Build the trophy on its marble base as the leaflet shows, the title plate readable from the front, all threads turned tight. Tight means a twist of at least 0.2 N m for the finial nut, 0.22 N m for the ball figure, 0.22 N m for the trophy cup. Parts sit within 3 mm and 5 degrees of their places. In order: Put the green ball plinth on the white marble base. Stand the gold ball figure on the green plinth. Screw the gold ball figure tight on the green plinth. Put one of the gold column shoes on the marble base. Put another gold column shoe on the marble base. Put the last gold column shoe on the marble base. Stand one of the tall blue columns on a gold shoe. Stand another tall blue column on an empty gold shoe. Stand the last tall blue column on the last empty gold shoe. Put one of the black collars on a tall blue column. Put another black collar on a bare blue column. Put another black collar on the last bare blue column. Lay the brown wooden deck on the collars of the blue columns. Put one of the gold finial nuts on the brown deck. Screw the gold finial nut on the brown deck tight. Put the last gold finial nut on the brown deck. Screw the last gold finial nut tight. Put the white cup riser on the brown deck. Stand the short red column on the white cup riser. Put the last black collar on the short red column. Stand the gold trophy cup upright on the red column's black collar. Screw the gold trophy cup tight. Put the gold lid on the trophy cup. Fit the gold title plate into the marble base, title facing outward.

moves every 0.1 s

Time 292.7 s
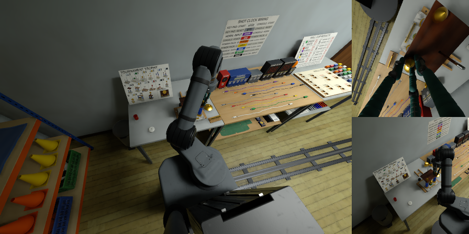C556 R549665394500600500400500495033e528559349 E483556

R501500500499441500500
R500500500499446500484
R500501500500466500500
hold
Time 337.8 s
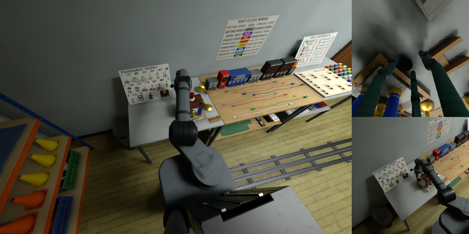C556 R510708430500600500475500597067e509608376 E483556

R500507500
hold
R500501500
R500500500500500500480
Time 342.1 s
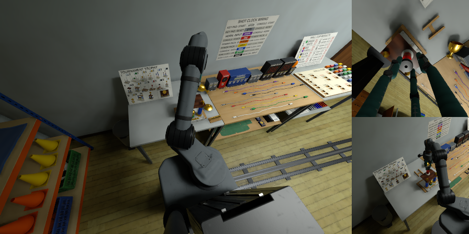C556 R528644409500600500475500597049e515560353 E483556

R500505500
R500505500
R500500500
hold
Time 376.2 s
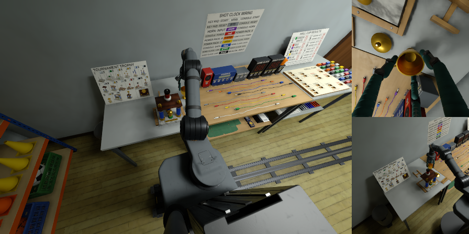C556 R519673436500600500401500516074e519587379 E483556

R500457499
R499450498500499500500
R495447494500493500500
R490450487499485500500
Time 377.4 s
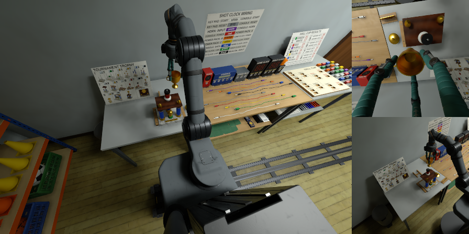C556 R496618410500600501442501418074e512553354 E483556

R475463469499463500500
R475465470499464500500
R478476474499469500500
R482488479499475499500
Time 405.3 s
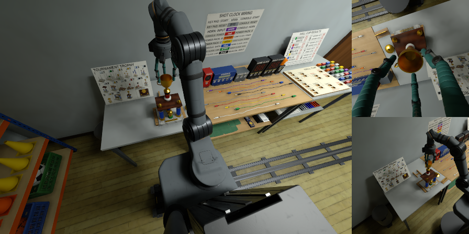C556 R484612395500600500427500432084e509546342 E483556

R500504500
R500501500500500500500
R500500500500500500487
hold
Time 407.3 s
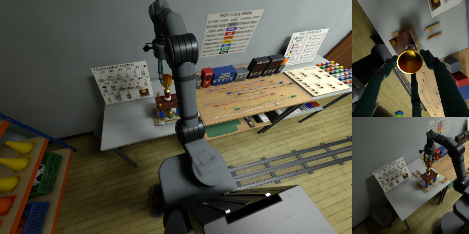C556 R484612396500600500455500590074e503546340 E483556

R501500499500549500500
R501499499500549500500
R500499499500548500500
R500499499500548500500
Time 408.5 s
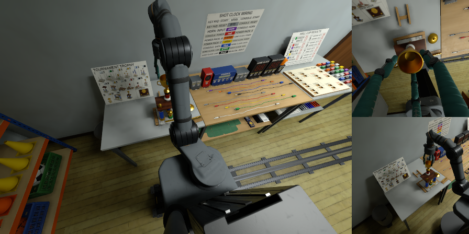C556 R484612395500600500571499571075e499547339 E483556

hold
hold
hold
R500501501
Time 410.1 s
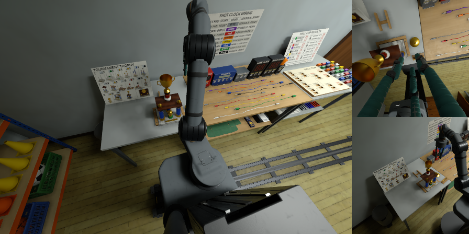C556 R523615406499600499571501570040e518549348 E483556

R528540508
R517547505
R507551502
R501552500e491510504
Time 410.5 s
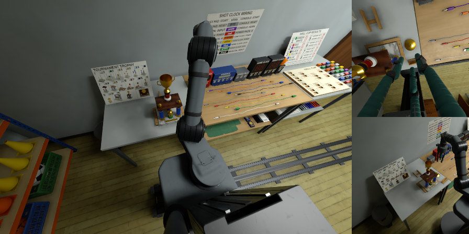C556 R530636407499600499571502570040e521552350 E483556

R499553500e491513505
R498553500e496513509
R499553501501500499500
R499553501
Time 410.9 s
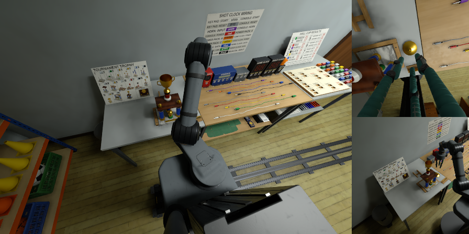C556 R529659407499600499571501570040e519558355 E483556

R498553500
R498546500
R499535500
R499521500
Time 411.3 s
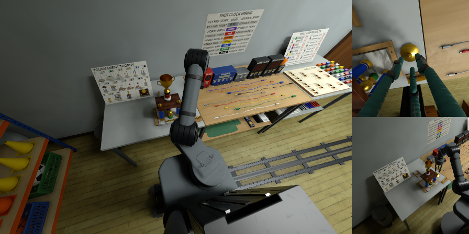C556 R529677407499600499571501570040e520567361 E483556

R499508500
R500501500
R500500500
hold
hold
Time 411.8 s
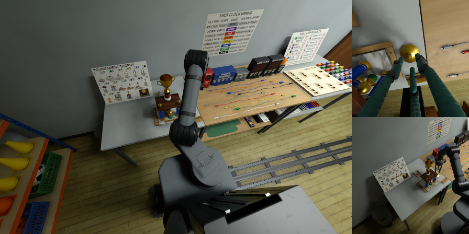C556 R529678407500600500571500570040e520568362 E483556

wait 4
R500501500
hold
hold
hold
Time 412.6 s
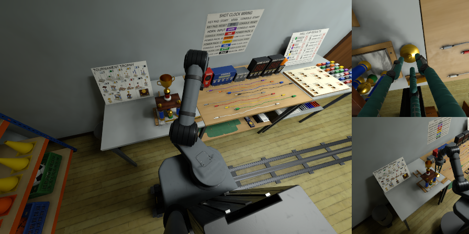C556 R529678407500600500571500570040e520568362 E483556

R498511500
R498522500
R498524501
R499520501
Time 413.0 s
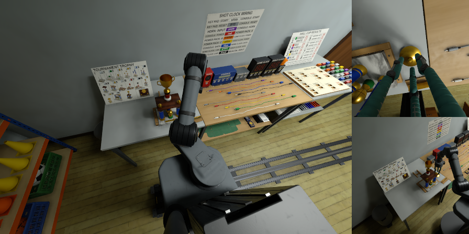C556 R528687408500600500571500570040e520572365 E483556

R500513500
R501508500
hold
R500501500
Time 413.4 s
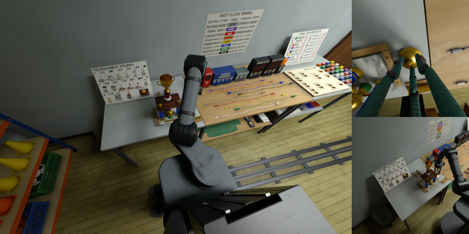C556 R529690408500600500571500570040e520575366 E483556

hold
R500500499500500500473
R500500500
hold
hold
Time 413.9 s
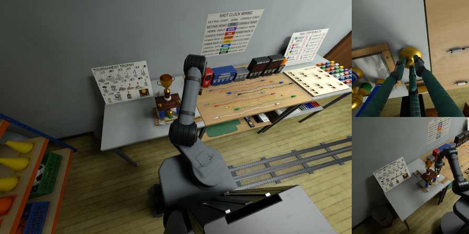C556 R528690408500600500571500570023e520575366 E483556

hold
hold
hold
hold
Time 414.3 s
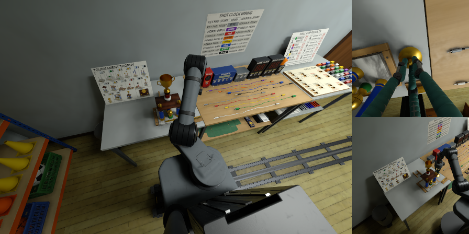C556 R529690408500600500571500570017e520575366 E483556

R500487500
R500472500
R500459499
R500452499
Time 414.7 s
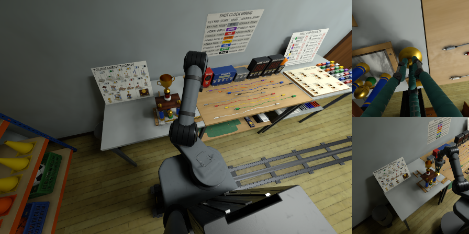C556 R529679408500600501571500570017e520568362 E483556

R500449500
R500449500
R500448500
R500448500
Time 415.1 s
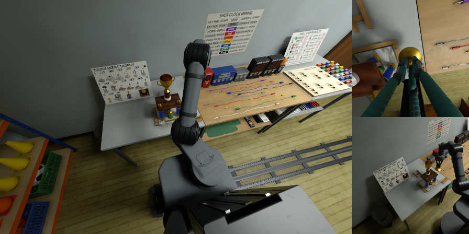C556 R529657408500600501571500570017e519558355 E483556

R500448500
R500449500
R500449500
R500448500
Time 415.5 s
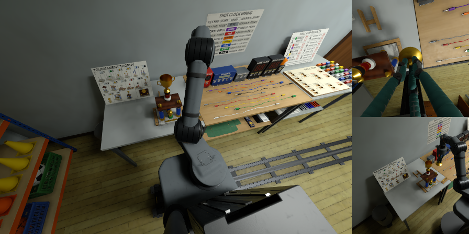C556 R529634408500600501571500570017e519552350 E483556

R500448500
R500449500
R497451499
R490455497
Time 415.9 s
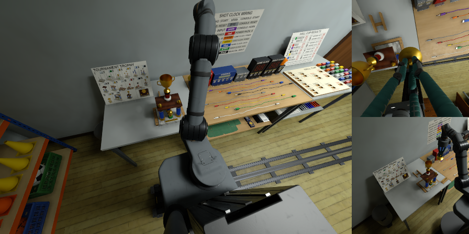C556 R528612407500600501571500570017e522550350 E483556

R475466493
R461478490
R452486487
R450490486
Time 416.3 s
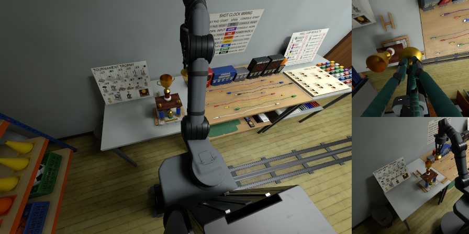C556 R513600403500600500571500570017e517549349 E483556

R451490486
R451490487
R454491487
R459494488
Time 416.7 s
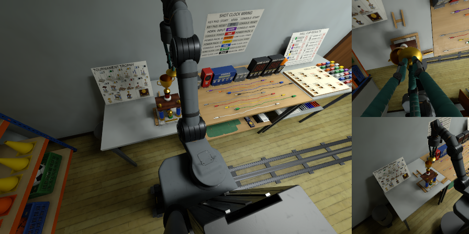C556 R492596398500600500571500570017e505550347 E483556

R473502492
R486510497
R495508500
hold
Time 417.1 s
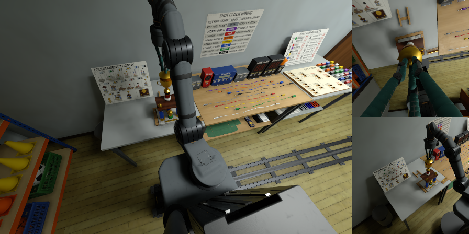C556 R484598395500600500571500570017e501550345 E483556

hold
hold
hold
hold
hold
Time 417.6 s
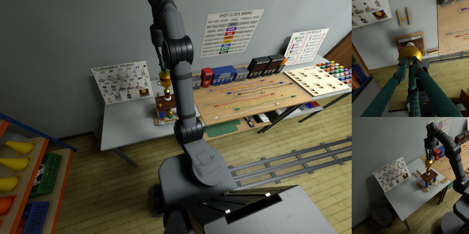C556 R484598396500600500571500570017e501549345 E483556

R500501499
R500503500
R500504500
R500505500
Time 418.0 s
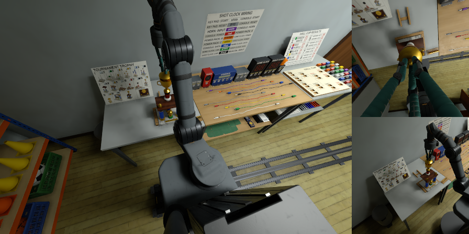C556 R484599395500600500571500570017e501549344 E483556

R500505500
R500504500
R500504500
R500505500
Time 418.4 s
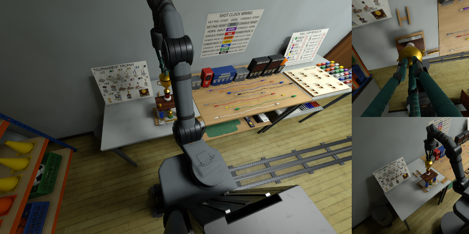C556 R484602395500600500571500570017e500549343 E483556

R500505500
R500504500
R500505500
R500505500
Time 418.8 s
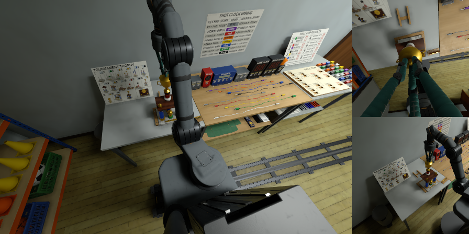C556 R484604396500600500571500570017e500548342 E483556

R500503500
R500500500
hold
hold
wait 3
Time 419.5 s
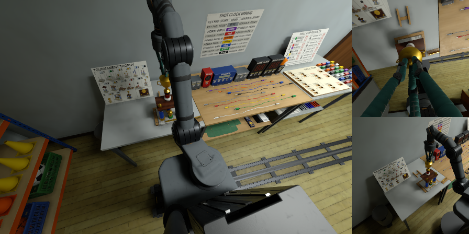C556 R484604396500600500571500570017e500548342 E483556

R500500500500500500514
hold
hold
hold
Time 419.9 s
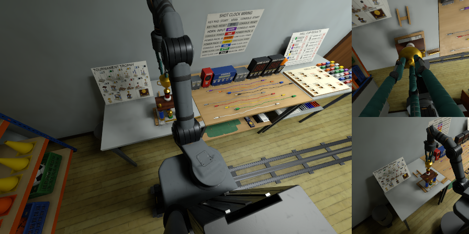C556 R484604396500600500571500570031e500548342 E483556

hold
hold
R500496500
R501485500
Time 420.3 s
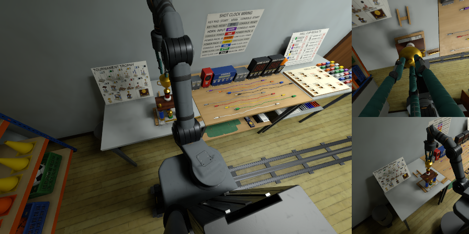C556 R484602395500600500571500570031e500548342 E483556

R503476498500497499540
R509474495500490500540
R516482492501482500540
R524499490501475500540e512486477
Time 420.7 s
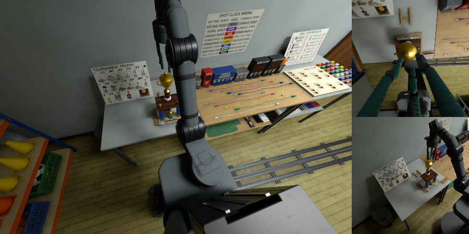C556 R489593393500600502556498583047e504548343 E483556

R527515487501471500540e512483466
R529526485501467500540
R533531484502464499540
R536533484503463499540
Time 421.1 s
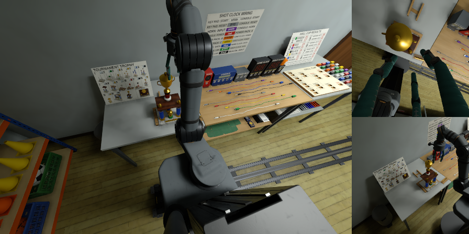C556 R503605387499600504508496600082e510541328 E483556

R535534484503463499540
R534534484502463498534
R535535484502463497500
R535535484503463497500
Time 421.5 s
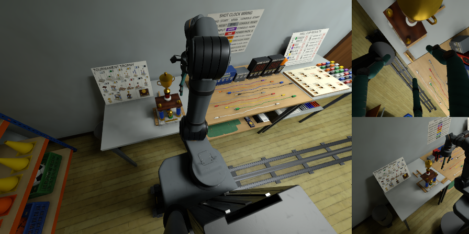C556 R518621380498600507453493588118e517538317 E483556

R535534483503462498500
R535533483503462497500
R535534485503463496500
R531537486502467497500
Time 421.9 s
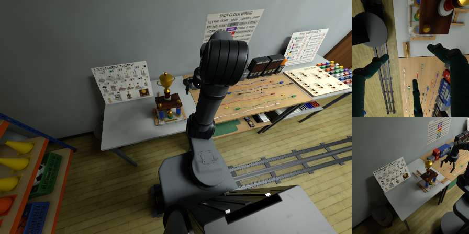C556 R533636373497599510413492549121e525538312 E483556

R527541487502471497500
R521545490502478497500
R514546494501485498500
R507540497501492499500
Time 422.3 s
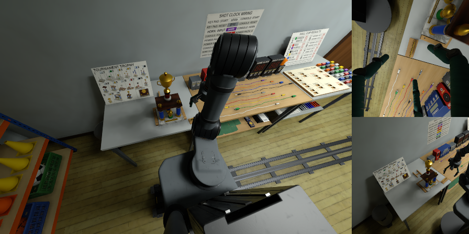C556 R541656369496599511402494520121e533539320 E483556

R503532500e498506530
R500526501e491508529
R498526500e496510527
R499533501e502516532
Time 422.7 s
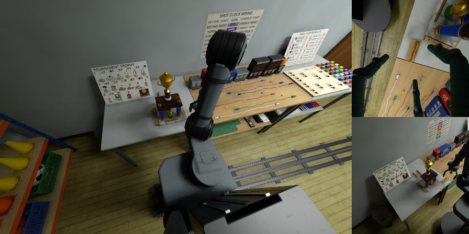C556 R541668369496599512402493520121e534542333 E483556

R501541501e505524536
R501538500e502527526
R500530499
R500517499
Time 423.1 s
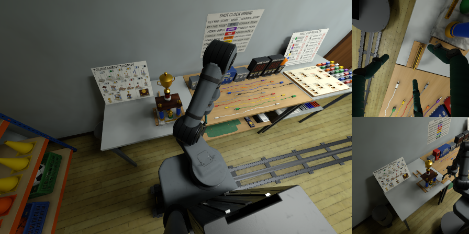C556 R541683369495599511402493520121e535553345 E483556

hold
hold
R500500501
hold
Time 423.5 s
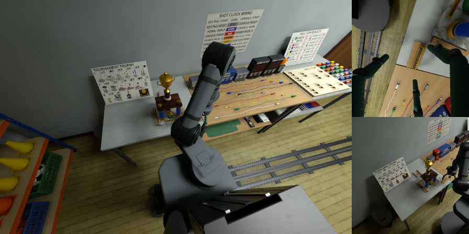C556 R541684369496599512402494520121e535554345 E483556

hold
hold
R498509501
R497519501
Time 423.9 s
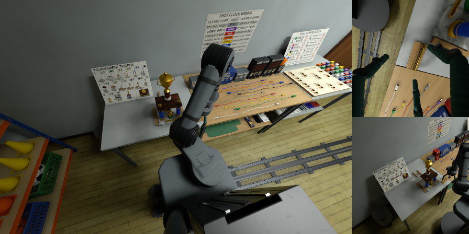C556 R541687369496599512402493520121e534556345 E483556

R497521499
R499517499
R500512500
R500508501
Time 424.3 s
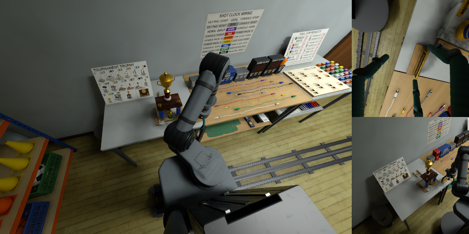C556 R540694369496599512402493520121e534563346 E483556

R500504500
hold
hold
R500500500500500500481
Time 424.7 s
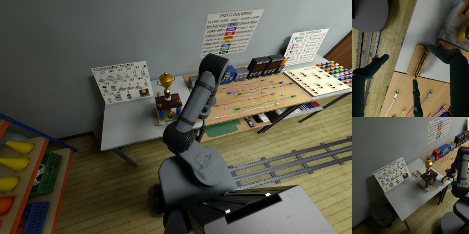C556 R540694369496599512402494520121e534564346 E483556

hold
hold
hold
hold
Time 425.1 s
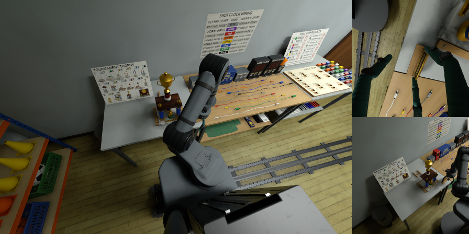C556 R540694369496599512402494520105e534564346 E483556

R500500500
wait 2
R500488500
R498476500
R490472499
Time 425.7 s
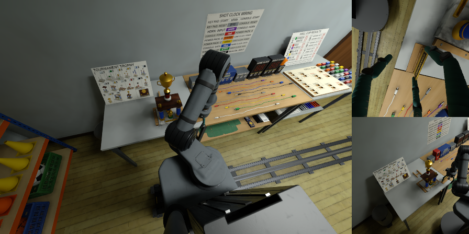C556 R540689369496599512402494520105e533559345 E483556

R480475497500501499500
R467484496
R456494494500502499500
R451499493500502498500
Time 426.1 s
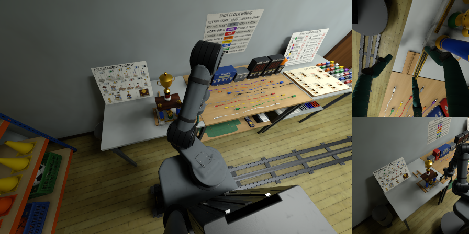C556 R527682367498599512403495522105e521552342 E483556

R451499494501502498500
R451499494501502499500
R452500493501502499500
R454500494501501499500
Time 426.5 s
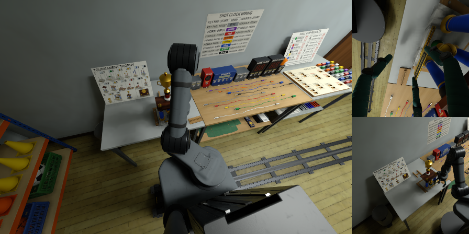C556 R506682364502599514403498525105e503552338 E483556

R459501495500501499500
R472505499500501500500
R485509502
R493506501
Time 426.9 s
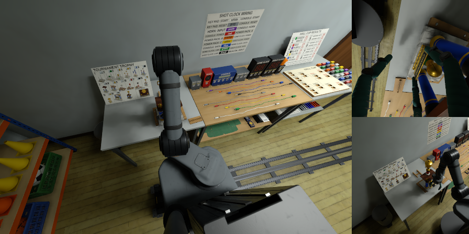C556 R493684363503599514404500527105e493554338 E483556

hold
hold
R501500501
hold
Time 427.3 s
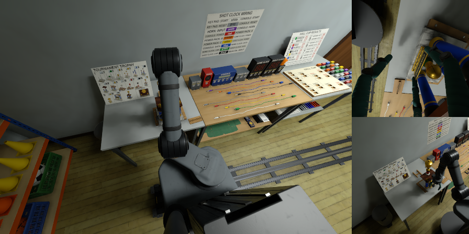C556 R492684364503599514404499527105e492554338 E483556

R500500500500501499500
hold
R500500500
hold
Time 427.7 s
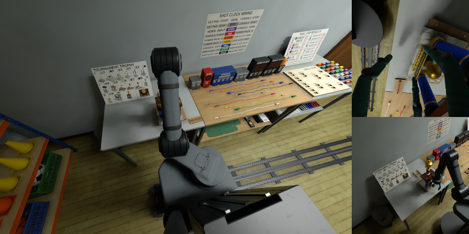C556 R493684364504599514404500527105e492554338 E483556

hold
R500501501
R500503501
R500505501499499501500
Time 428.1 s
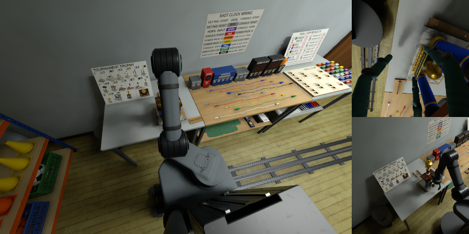C556 R493685364504599514404500527105e492555339 E483556

R500506501
R500506501500500500500
R500499500
hold
